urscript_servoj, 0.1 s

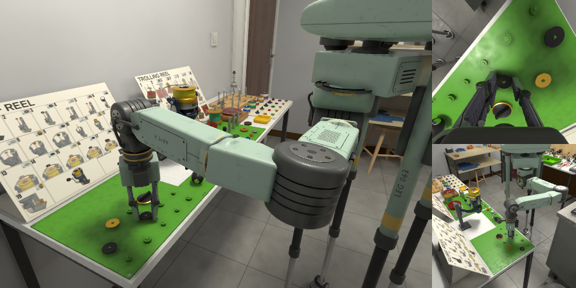R joints -35 95 85 106 84 93 30, 687 -156 24, 0 0 -100, 98 -20 0, 30. Torso joints 599. Base. Camera 791 367 431, -46 -79 -41, -87 50 1
servoj([-0.6043, 1.6523, 1.4867, 1.8508, 1.4706, 1.6243, 0.5151])
rq_move(191)
set_torso([0.599])
set_base([0.000, 0.000, 0.0000])

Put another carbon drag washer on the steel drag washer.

servoj([-0.6040, 1.6604, 1.4773, 1.8487, 1.4607, 1.6313, 0.5155])
rq_move(202)
set_base([0.000, 0.000, -0.0001])
